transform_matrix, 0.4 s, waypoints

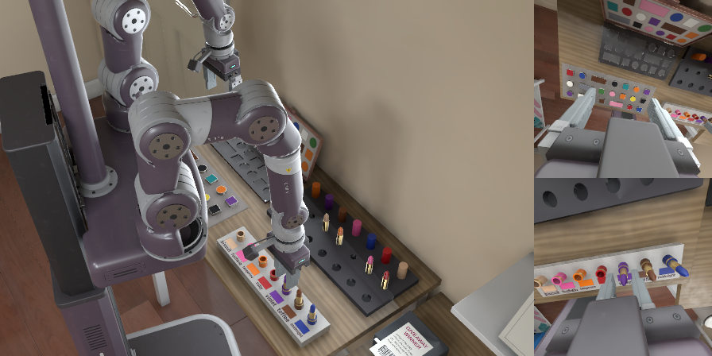R 292 -198 81, -1 0 -100, 28 -96 0, 30. L 294 275 254, 1 0 -100, 35 -94 0, 94. Base. Camera -28 -1000 1260, 23 67 -71, 94 -33 -1
right matrix: 0.959 0.282 -0.010 0.292 0.282 -0.959 -0.003 -0.198 -0.010 0.001 -1.000 0.081; gripper: 0.030
left matrix: 0.938 0.346 0.006 0.294 0.346 -0.938 0.001 0.275 0.006 0.001 -1.000 0.254; gripper: 0.094
base: 0.000 0.000 0.000

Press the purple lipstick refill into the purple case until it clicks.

right matrix: 0.961 0.278 -0.005 0.293 0.278 -0.961 0.001 -0.198 -0.005 -0.002 -1.000 0.068
left matrix: 0.941 0.338 0.012 0.294 0.338 -0.941 -0.002 0.275 0.010 0.006 -1.000 0.254
base: 0.001 0.000 0.000
